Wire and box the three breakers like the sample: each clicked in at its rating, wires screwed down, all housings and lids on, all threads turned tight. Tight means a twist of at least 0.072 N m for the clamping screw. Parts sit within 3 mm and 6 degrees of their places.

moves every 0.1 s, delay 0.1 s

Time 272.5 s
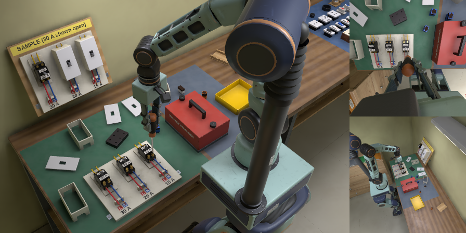C545 R483722468500600500577500564032e553603448

R498503500500560500500
R498503500500559500500
R498503501501559500500
R498503501500559500500
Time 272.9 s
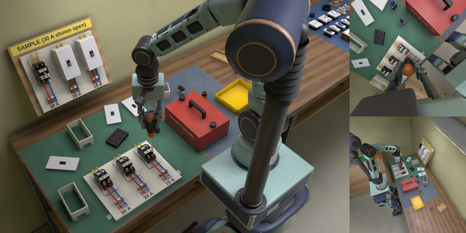C545 R482722468500600500598500481032e553603449

R499503502500560500500
R499503502501560500500
R499503502501556500500
R500503501501535500500
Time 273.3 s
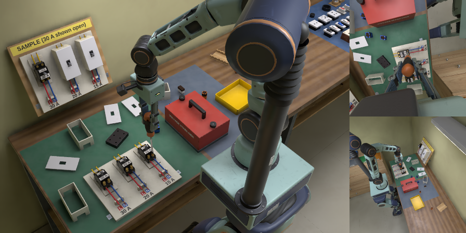C545 R482722468500600500550500413032e552603449

hold
R500503501500502500500
R500503501
hold
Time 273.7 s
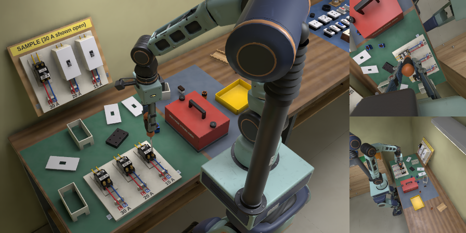C545 R482722469500600499539500408032e552603449

hold
R500499499501497500500
R500495499501491500500
R500494498500476500500
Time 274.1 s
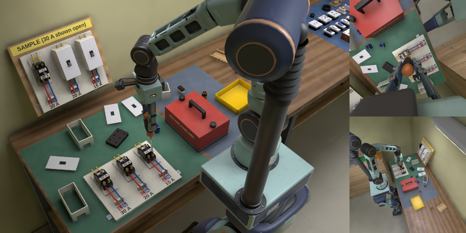C545 R482721468500600500545500411032e552603448

R500496498500461500500
R501499499500450500500
R502500498500445500500
R502500499499442500500
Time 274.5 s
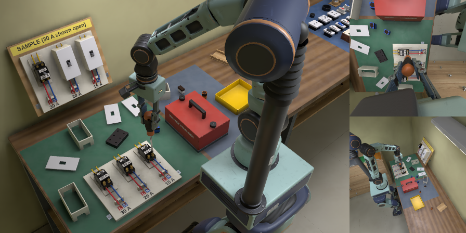C545 R482720468500600500592500460032e553603447

R502500499500442500500
R502500499500441500500
R502499500500441500500
R502500501500441499500
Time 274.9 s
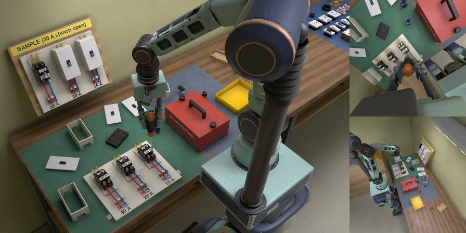C545 R483720467500600500594500535032e554603447

R502500501500440500500
R502500501500441500500e502500503
R502500502500441500500
R501500503500441500500
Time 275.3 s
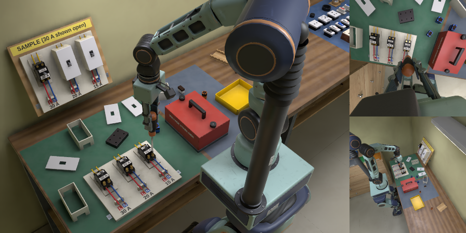C545 R484721468500600500522500597032e555603447

R500500501499441500500
R500500502500441500500
R500500503500441500500
R500500502500441500500
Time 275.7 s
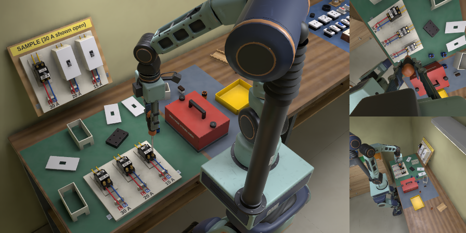C545 R484721469500600500448500585032e555603448

R499500501500441500500
R498500501500441500500
R498500502500441500500
R498500501500441500500
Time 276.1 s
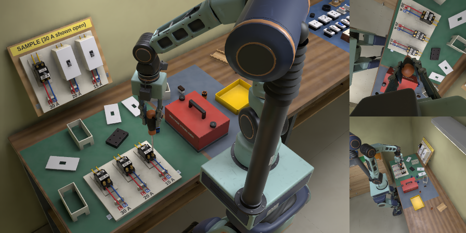C545 R483721470500600500400500503032e554603450

R498499500500444500500
R498499500500465500500
hold
hold
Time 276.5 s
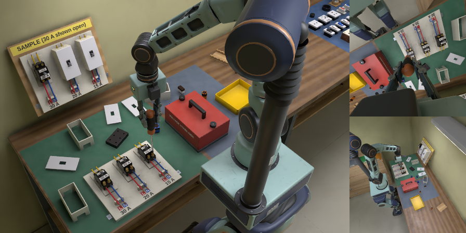C545 R483721470500600500413500451032e554603451

hold
hold
R500502500
R500504500e500501507
R500505500500502500500
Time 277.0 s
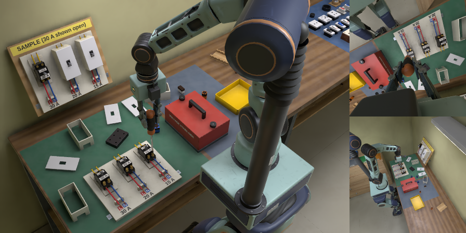C545 R483721470500600500412500452032e554603451

R500505500500508501500
R501503500500524500500
R501502500500540500500
R502503500500551500500
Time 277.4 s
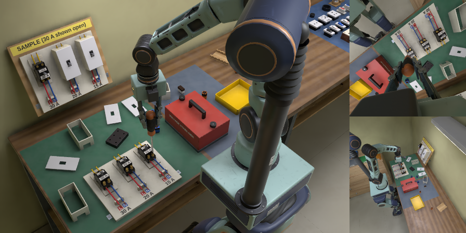C545 R483722470500600500401500483032e554603452

R502503499500557500500
R502503498500559500500
R501503498500559500500
R501503498500559500500
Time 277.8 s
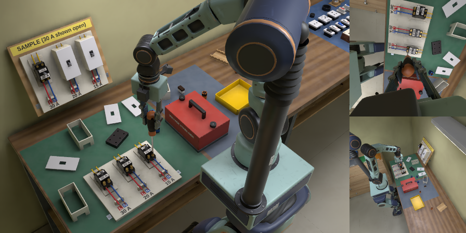C545 R484722469500600500423500564032e554603450

R501503498500559500500
R500503497500560500500
R500503497500560500500
R499503498500560500500
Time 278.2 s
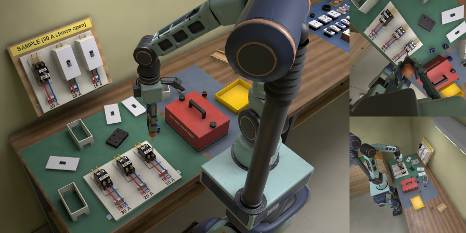C545 R484722468500600500500500600032e553603449

R499503498500560500500
R498503498500560500500
R498503499500559500500
R498503499500560500500
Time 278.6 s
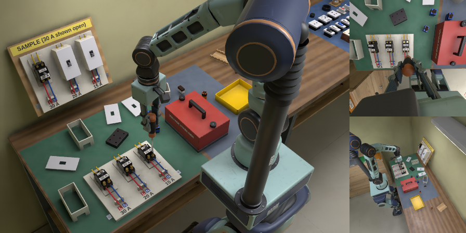C545 R483722468500600500570500572032e553603448

R498503500500560501500
R498503500500559501500
R498503501500559500500
R497503501500560500500
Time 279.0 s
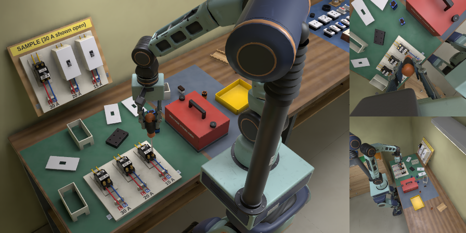C545 R482722468500600500598500481032e552603448

R498503501500560500500
R499503501501559500500
R499503502501556500500
R500503502500535500500
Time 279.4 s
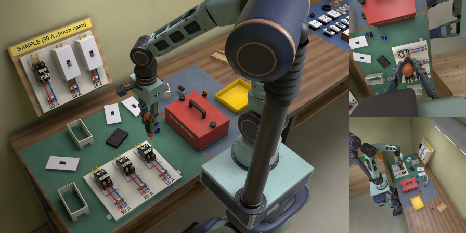C545 R482722468500600500550500413032e551603448

R500503501500513500500
hold
hold
hold
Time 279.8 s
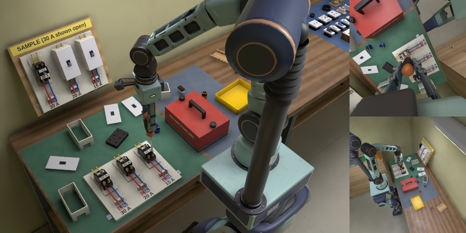C545 R482722469500600500539500408032e551603448

R500499499500497500500
R500495499500491500500
R500494498500476501500
R501496498500461501500
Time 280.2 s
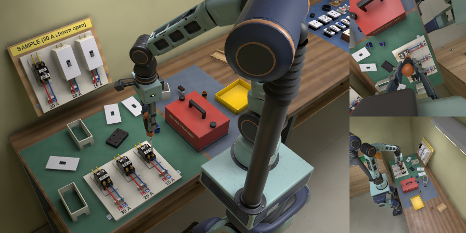C545 R482721468500600500555500416032e552603447

R501499498500451500500
R501500499500445499500
R502500499500442500500
R502500499499442500500
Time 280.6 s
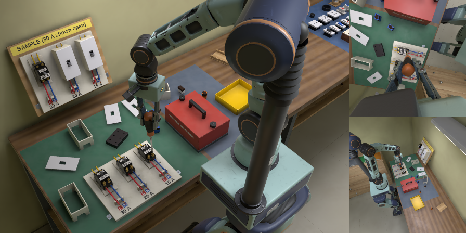C545 R482721468500600500596500471032e553603447

R502500499500442500500
R502500500500441500500
R503500501500440500500
R502500501500441500500
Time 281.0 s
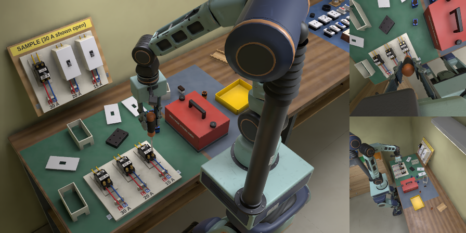C545 R483721467500600500584500555032e554603446

R501500501500441500500
R502500501500441499500
R502500502500441499500
R501500503500441500500
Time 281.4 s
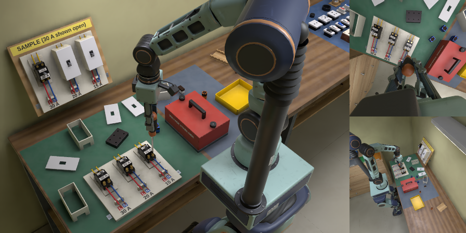C545 R484721468500600500500500600032e554603446

R500500503500440500500
R500500502500440500500e501500505
R499500502500442500500
R499500502499441500500
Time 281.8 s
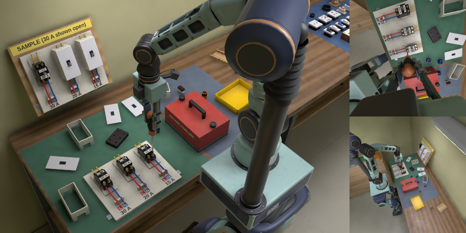C545 R484721469500600500423500564032e554603448

R498500501499441500500
R497500501500441500500
R498499501500441500500
R498499500500444500500
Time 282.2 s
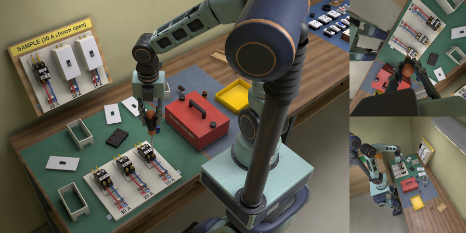C545 R483721470500600500402500480032e554603450

R499500500500466501500
R499500500500488501500
R500500500500498500500
hold
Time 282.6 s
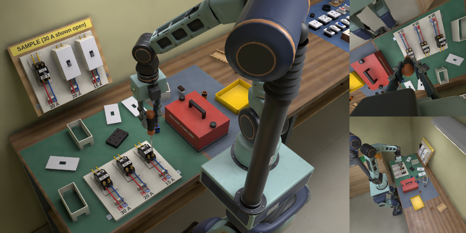C545 R483721470500600500413500451032e554603450

hold
hold
R500501500
R501503501
R501505501500502500500
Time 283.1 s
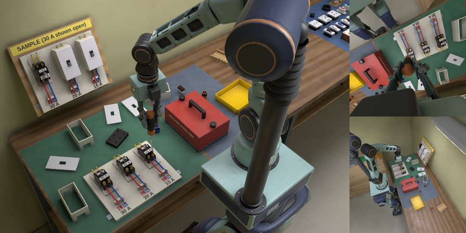C545 R483721470500600500413500451032e553603450

R501505500500508500500
R501503500500524500500
R502503500500540500500
R502503499500551500500
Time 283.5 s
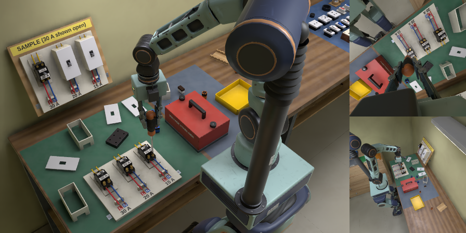C545 R483722470500600500401500483032e553603450

R503503499500557499500
R502503498500559499500
R502503498500560500500
R502503497500559500500
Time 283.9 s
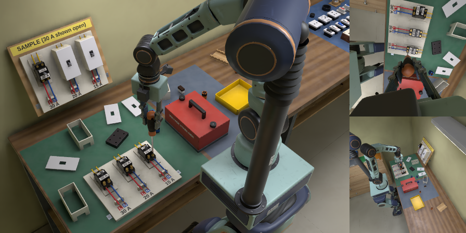C545 R484722469500600500423500563032e553603449

R502503497500560500500
R501503497500559500500
R500503498500559500500
R499503498499560500500
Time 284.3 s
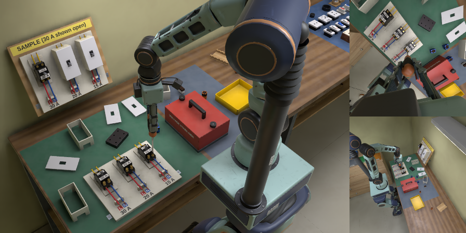C545 R484722468500600501500499600032e554603447

R499503498499559500500
R498503498500559500500
R498503498500560500500
R498503499500560500500
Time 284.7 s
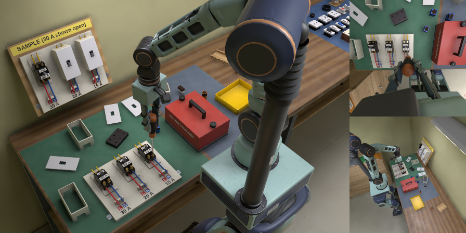C545 R483722468500600500569500572032e553603447

R498503500500560500500
R498503500500560500500
R498503501500560500500
R499503501500559500500
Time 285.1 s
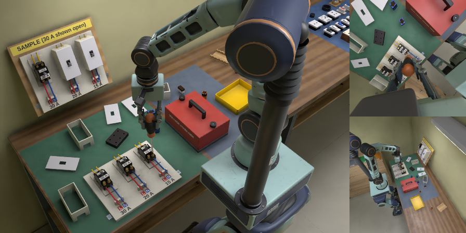C545 R482722468500600500600500492032e552603448

R499503502500559500500
R499503502500560500500
R499503502501556500500
R500503501501534500500
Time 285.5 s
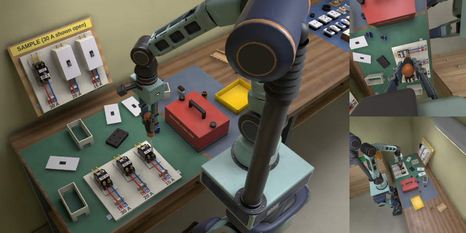C545 R482722468500600500550500413032e551603448

R500503500500513500500
hold
hold
R501503500
hold
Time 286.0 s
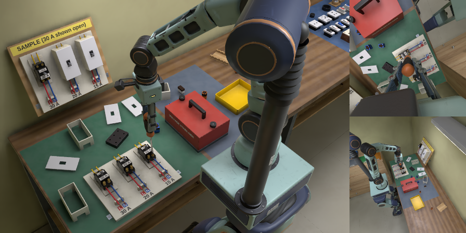C545 R482722468500600500540500408032e551603448

hold
R500503500
R500502500
R500499499500497500500
R500495499500491500500
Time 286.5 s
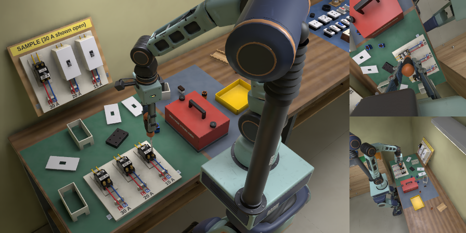C545 R482722469500600500540500408032e551603448

R500494498500476500500
R500496498500461500500
R500499498500450500500
R501500499500444500500
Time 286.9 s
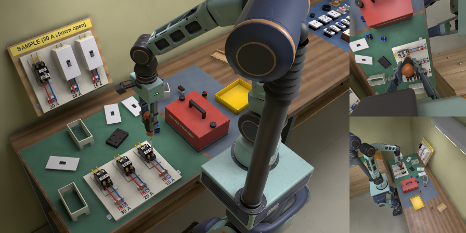C545 R482721468500600500568500427032e552603447

R502500499500442500500
R503500499499441500500
R502500499499442500500
R502500500500442500500
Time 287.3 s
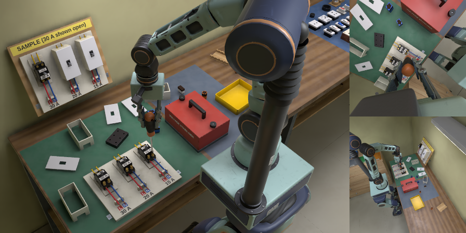C545 R483721467500600500599500515032e553603446

R502499501500441500500
R502499501500441500500
R502500501500442500500
R502501502500440500500
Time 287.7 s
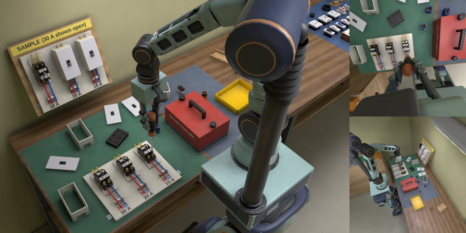C545 R483721468500600500552500586032e554603446

R501500502500441500500
R501500502500440500500
R500500502500441500500
R500500502500441500500
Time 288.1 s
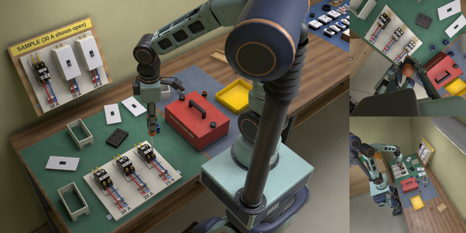C545 R484721468500600500467500594032e554603446

R499500502500441500500
R499500502500440500500
R498500502500441500500
R498500502500441500500e500501506
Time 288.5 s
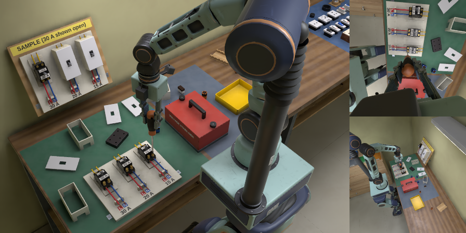C545 R484721469500600500406500534032e553603447

R498500501500441500500
R498499501500445500500
R498499499500465500500
hold
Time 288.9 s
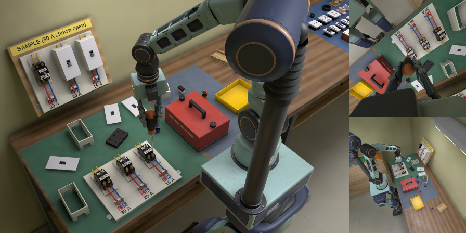C545 R483721470500600500408500461032e553603449

hold
hold
hold
R500502500
R500504500
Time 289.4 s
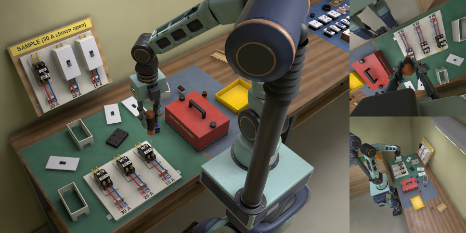C545 R482721470500600500413500451032e553603449

R500505500500502500500
R501505500500508500500
R502503500500524500500
R502502500500540500500
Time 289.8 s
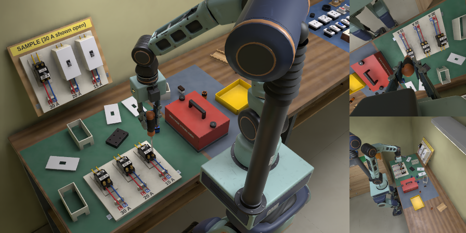C545 R483722470500600500408500460032e553603450

R502502500500551500500
R502502499500557500500
R502502498500560500500
R502503498500560500500
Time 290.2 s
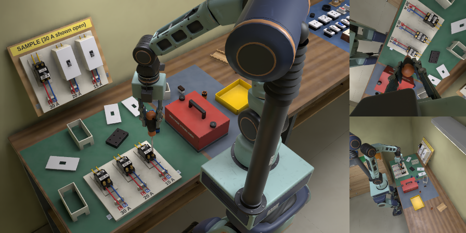C545 R483722469500600500406500535032e553603448

R502503498500560500500
R501503497500560500500
R500503497500560500500
R500503497500561500500
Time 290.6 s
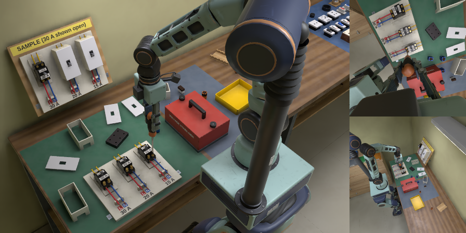C545 R484722468500600501467499595032e553603447

R500503498499560500500
R499503498499560500500
R499503498500561500500
R498503498500556500500
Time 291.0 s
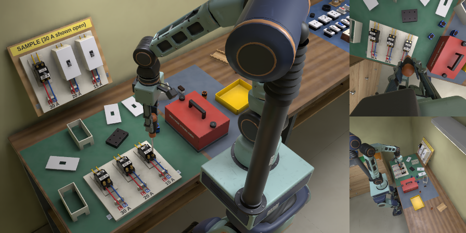C545 R484723468500600500543500590032e553603447

R499503499500536501500
hold
hold
hold
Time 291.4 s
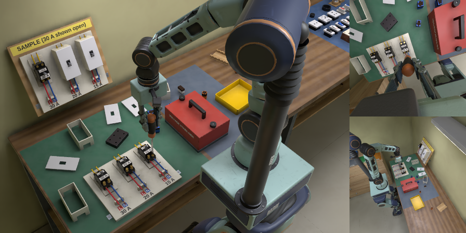C545 R483723467500600501583500556032e553603447

hold
R499503500499520500500
R498503500499540500500
R498503500500547500500
R499503500500547501500
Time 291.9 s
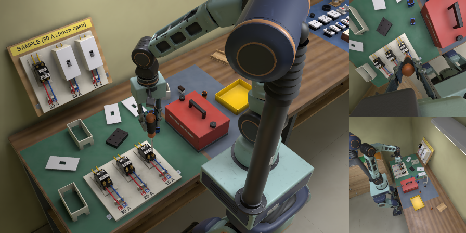C545 R483723468500600500595500530032e552603447

R499503500500547501500
R499503501500548500500
R498503501500547500500
R499503501500547500500
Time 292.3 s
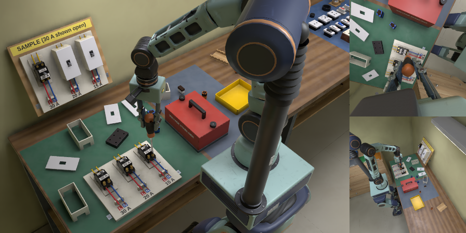C545 R482723468500600500589500454032e551603447

R499503501500547500500
R500503502500544500500
R500503501500528501500
hold
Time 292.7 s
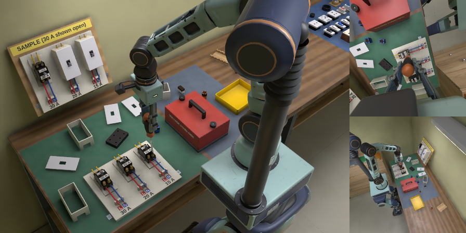C545 R482723468500600500544500410032e551603447

R500503500500502500500
hold
hold
hold
